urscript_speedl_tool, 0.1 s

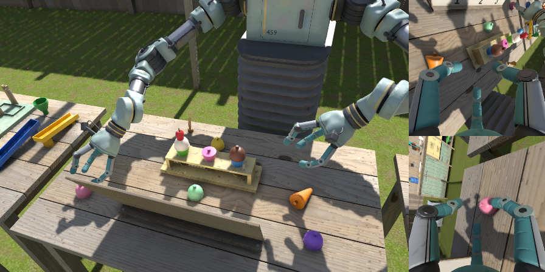R -419 659 607, -63 57 -53, 43 82 37, 61, tips 0 -38 147, 34 19 147, -33 19 146. L 207 572 572, -71 70 10, -69 -71 10, 63, tips 0 39 146, 34 -20 147, -34 -20 147. Base. Camera 732, -5 66 75, 100 8 0

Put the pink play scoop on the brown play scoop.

speedl(in_tool([-0.003, 0.041, 0.097, 0.00, 0.00, 0.00]), a=5) # right
rq_move(147) # right
set_thumb([0.000, 0.000, 0.000]) # right
set_index([0.000, 0.000, 0.000]) # right
set_middle([0.000, 0.000, 0.000]) # right
speedl(in_tool([0.000, 0.000, 0.000, 0.00, 0.00, 0.00]), a=5) # left
rq_move(143) # left
set_thumb([0.000, 0.000, 0.000]) # left
set_index([0.000, 0.000, 0.000]) # left
set_middle([0.000, 0.000, 0.000]) # left
set_base([0.000, 0.000, 0.00])
